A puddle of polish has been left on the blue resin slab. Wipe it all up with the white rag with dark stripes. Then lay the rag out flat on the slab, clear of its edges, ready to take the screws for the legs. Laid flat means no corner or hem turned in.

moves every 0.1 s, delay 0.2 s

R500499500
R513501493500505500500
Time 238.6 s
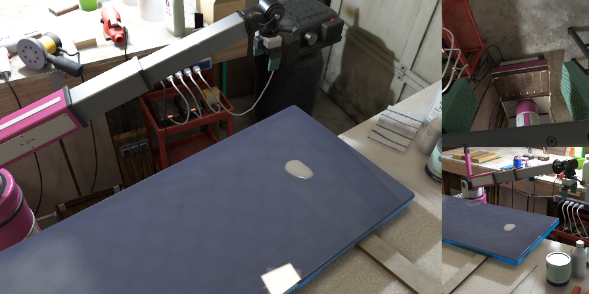C545 R540704561499600500544500410094e518662552

R532504482500512499500
R546506474500516498500
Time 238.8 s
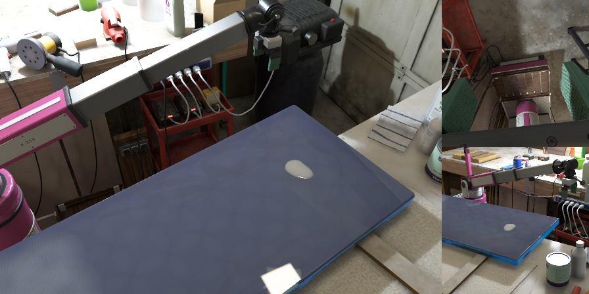C545 R541704560499600500543500410094e518662551

R549506471500518498500
R549507472500518498500
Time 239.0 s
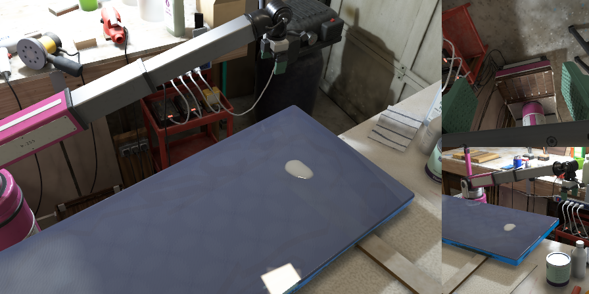C545 R547705557500600500536500407094e524662549

R549507472500518498500
R549507472499518498500
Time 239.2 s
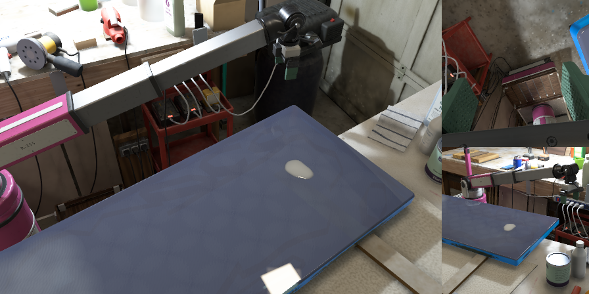C545 R560707550502600500520500402094e533664544

R549506471499518498500
R548506472500518497500
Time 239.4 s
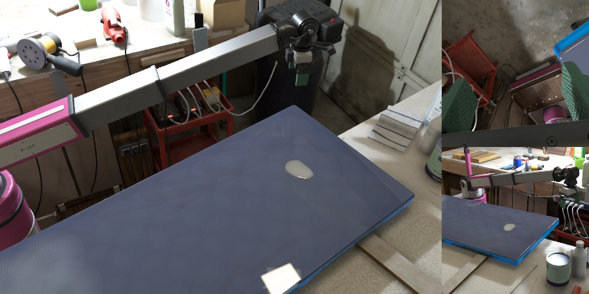C545 R568708546503600500511499401094e543665539

R548507472500518497500
R548507473500518498500
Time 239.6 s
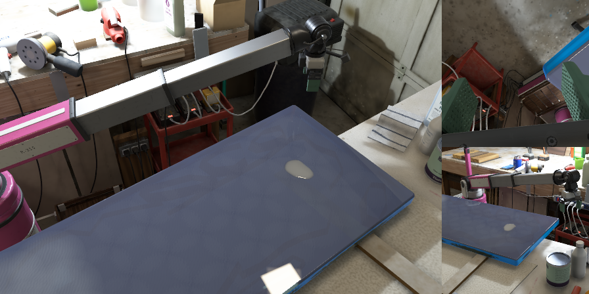C545 R581710538504600498494499400094e553666534

R549507472500518498500
R549506472499518498500
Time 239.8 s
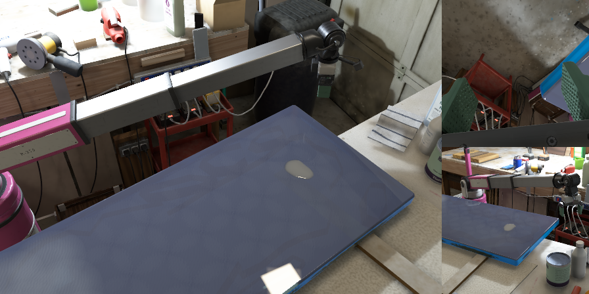C545 R591712532506600498480499402094e562668529

R548506473499518498500
R548506472500518498500
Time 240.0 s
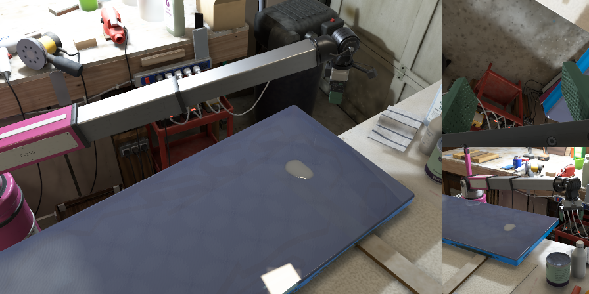C545 R602714526506600497467499406094e572669524

R548507472500518498500
R536505479500513498500
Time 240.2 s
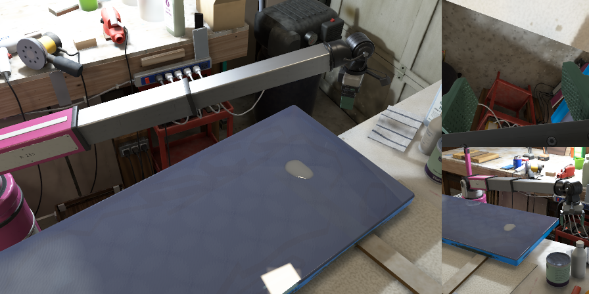C545 R612715521507600495455499411094e582670520

R516501490
R502498499
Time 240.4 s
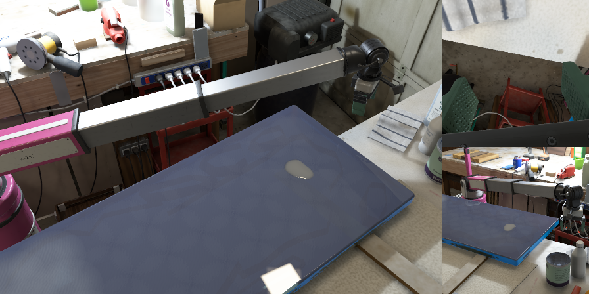C545 R620716516508600495446500416094e592672515

hold
hold
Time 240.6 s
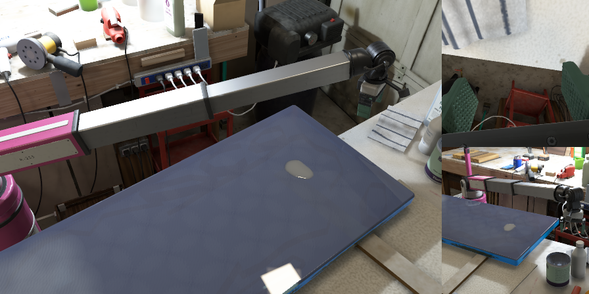C545 R624717514508600494442500419094e596672512

hold
hold
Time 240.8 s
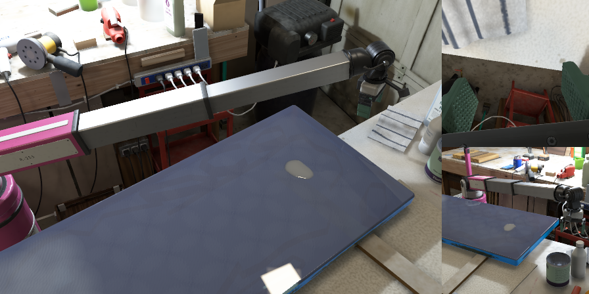C545 R624717514508599494442500419094e596672512

R499498502
hold
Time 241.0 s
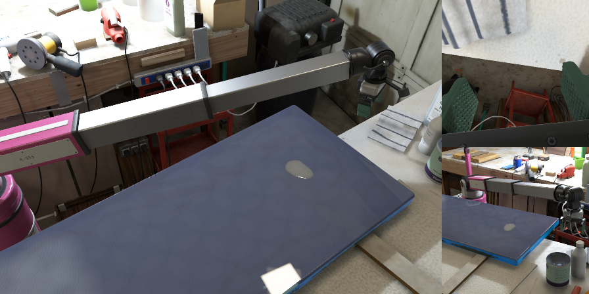C545 R624717514508599494442500419094e596672512

hold
hold
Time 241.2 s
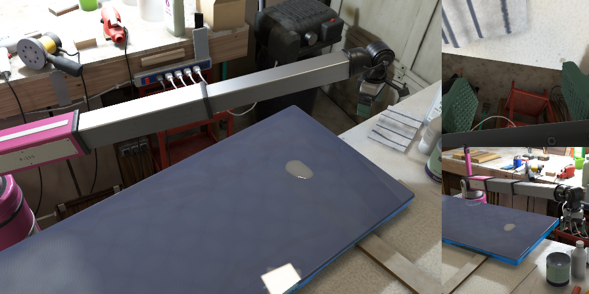C545 R624717514509599494442500419094e595672513

R513508492495501494489
R527518484491502488478
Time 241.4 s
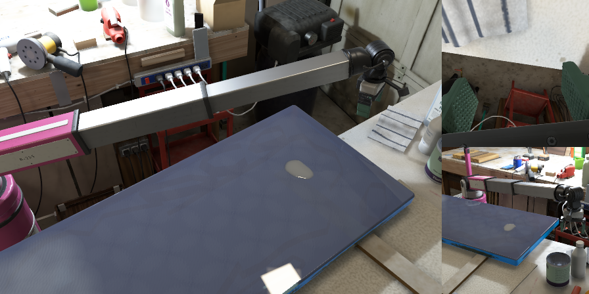C545 R624717514509599494442500419094e595672513

R533522481489501486500
R532521481489501486468
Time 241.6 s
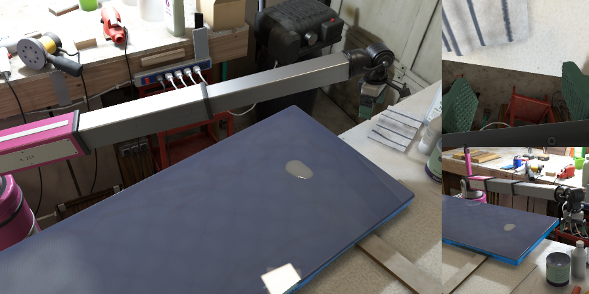C545 R628719512514598490441500419094e596673513

R531522481489501485500
R530522482490501486500
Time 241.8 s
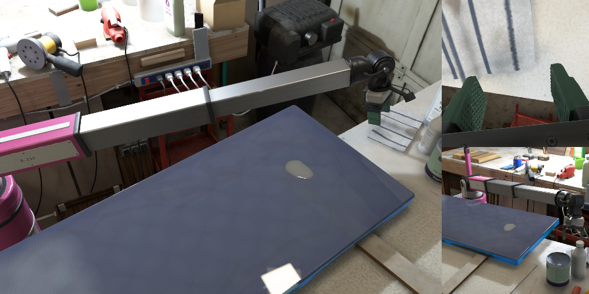C545 R635724508524595482441500420061e598679513

R523522486493501491500
R516521490
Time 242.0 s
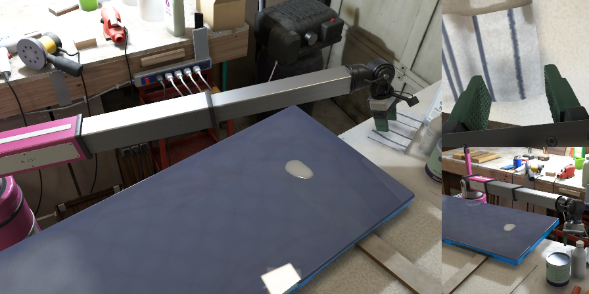C545 R641729504534591475440500420061e600686512

R508517494
R503513497
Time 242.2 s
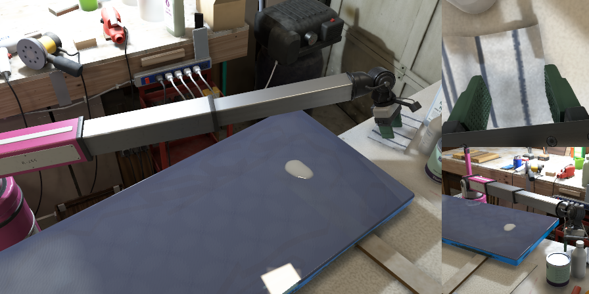C545 R646734501538588471439500421061e602692512

R500507499
hold
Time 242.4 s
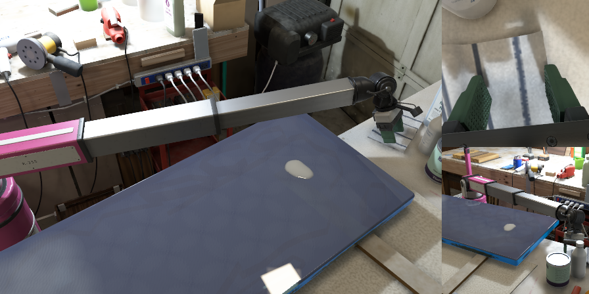C545 R647738500538588471439500421061e604696511

hold
R500501500500500500490
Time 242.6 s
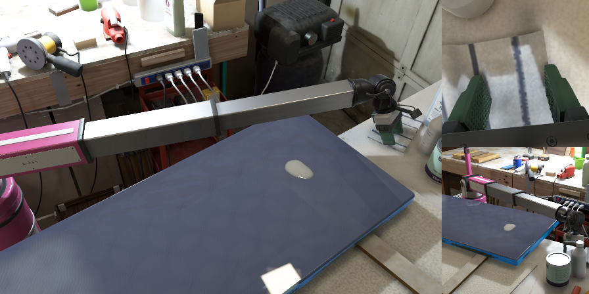C545 R647739500538588471439500421061e604698511

R500502500500500500490
R500501500500500500490
